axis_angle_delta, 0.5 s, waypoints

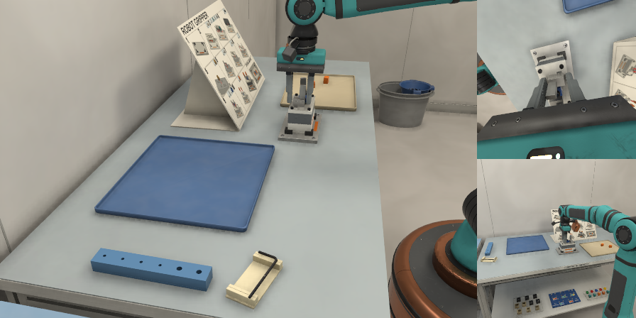R 580 200 95, 0 0 -100, 97 22 0, 36. Camera 254 1189 495, 39 -78 -48, -90 -44 -2

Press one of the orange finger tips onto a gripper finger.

position: 0.1 -0.8 6.1; rotation: -0.02 -0.02 -1.00 1.8
